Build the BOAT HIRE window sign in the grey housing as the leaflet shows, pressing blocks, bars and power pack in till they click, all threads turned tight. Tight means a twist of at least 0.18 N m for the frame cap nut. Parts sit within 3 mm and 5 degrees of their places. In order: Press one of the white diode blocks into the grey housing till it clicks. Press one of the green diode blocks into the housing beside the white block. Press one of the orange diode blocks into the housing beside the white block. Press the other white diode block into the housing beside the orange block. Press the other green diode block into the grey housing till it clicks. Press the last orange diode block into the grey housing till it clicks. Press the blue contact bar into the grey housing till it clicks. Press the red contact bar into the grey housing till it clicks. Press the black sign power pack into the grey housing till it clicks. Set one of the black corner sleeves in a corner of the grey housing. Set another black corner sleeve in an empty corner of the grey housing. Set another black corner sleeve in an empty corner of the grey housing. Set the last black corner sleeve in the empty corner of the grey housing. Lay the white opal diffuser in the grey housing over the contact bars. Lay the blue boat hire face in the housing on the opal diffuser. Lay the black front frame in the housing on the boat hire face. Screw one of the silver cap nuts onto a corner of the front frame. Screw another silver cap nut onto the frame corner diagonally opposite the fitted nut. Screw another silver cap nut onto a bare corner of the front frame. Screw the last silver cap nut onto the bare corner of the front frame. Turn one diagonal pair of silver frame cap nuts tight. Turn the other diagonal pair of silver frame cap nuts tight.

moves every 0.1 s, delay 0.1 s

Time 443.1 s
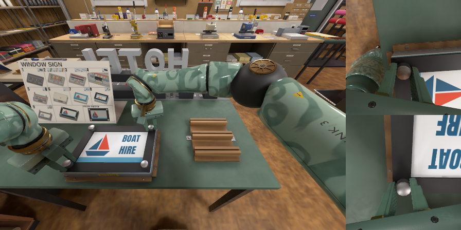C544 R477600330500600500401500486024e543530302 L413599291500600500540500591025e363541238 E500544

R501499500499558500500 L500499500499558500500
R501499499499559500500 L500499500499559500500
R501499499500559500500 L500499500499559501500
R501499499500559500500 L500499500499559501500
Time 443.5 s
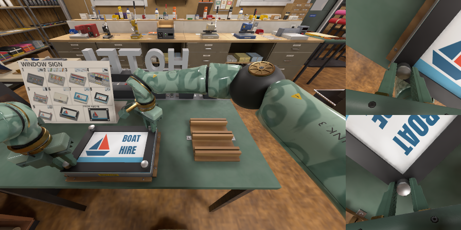C544 R477600331500600500426500568024e543531303 L413599291501600500596499528025e363541238 E500544

R501499499499559500500 L500499499499559501500
R501499499499559501500 L500499500499558501500
R501499499500559501500e504508502 L500499500499558501500
R502499498499559500500 L500499500500559501500
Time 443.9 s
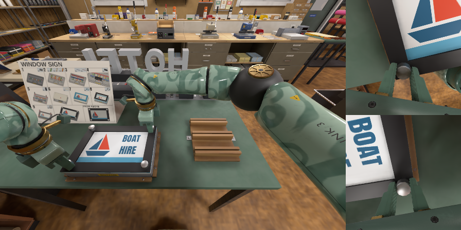C544 R477600331500600500506500600024e543532303 L413599291500600499583499444025e363541238 E500544

R501499498499558500500 L501499499500559501500
R501499498499558500500 L501499499499559501500
R501499498499559501500 L501499499499559501500
R501499498499559501500 L501499499499559500500
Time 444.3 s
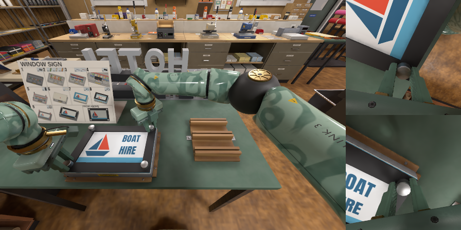C544 R477600331500600500581500559024e544535303 L413599291499600500508500400025e363542238 E500544

R501499498499559501500 L501499499499558500500
R501499498499559501500 L501499499499559500500
R500499498499558501500 L501499499498559501500
R500499498499558501500e502511500 L501499498498558501500
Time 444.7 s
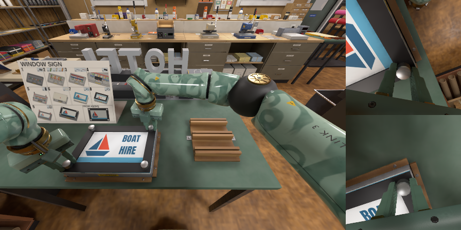C544 R478600331500600500597500475024e545537303 L413599292500600501428500430025e363542238 E500544

R500499498500559501500 L501499498499559501500
R500499498500559501500 L500499498499559501500
R500499498500559501500 L500499498498559501500
R499499498500559501500 L500499498498559501500
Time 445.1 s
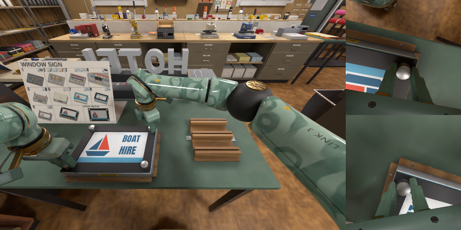C544 R478600331500600500542500409024e545541304 L413600292501600501401500511025e363542238 E500544

R499499499500558501500 L500499499499559501500
R499500499500558501500 L500499499499558501500
R500500499500555501510 L500499499499555501510
R500500499500538501500 L500499499499538500509
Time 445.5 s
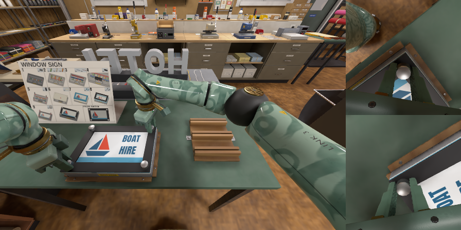C544 R477600331500600500457500410024e545545304 L413600292500600500445500583025e363542238 E500544

R500500500500518500500 L500499499500518500500
R500500500500506500500 L500500499500506500500
hold
R500499499
